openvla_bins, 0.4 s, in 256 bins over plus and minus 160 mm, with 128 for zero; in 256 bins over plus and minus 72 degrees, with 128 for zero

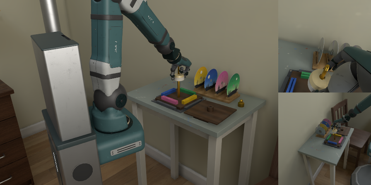R 191 -77 1264, -7 71 70, 93 -20 30, 31, tips 15 14 124, 15 75 125, 6 45 63. Base. Camera 565, -6 -92 -39

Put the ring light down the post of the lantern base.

131 179 150 128 128 128 41 128 128 128 128 128 128 128 128 128 128 128 128
